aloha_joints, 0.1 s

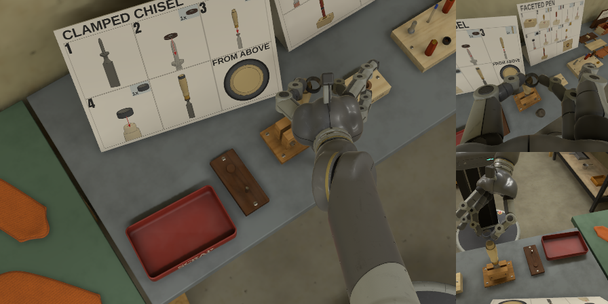R joints -80 50 -78 129 40 2 110, 635 -28 1077, 66 -51 -55, -60 -80 1, 24, tips 0 -25 175, 30 103 174, 0 22 177, -30 96 176. Torso joints 790. Camera 333 425 2106, 28 -23 -93, -66 -76 -1
[-1.389, 0.869, -1.365, 2.245, 0.706, 0.037, 1.919, 0.16, 0.000, -0.025, 0.175, 0.030, 0.103, 0.174, 0.000, 0.022, 0.177, -0.030, 0.096, 0.176, 0.790]

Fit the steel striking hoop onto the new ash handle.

[-1.343, 0.885, -1.326, 2.209, 0.717, 0.027, 1.924, 0.06, 0.000, -0.012, 0.171, 0.030, 0.108, 0.170, 0.000, 0.004, 0.171, -0.030, 0.096, 0.176, 0.790]
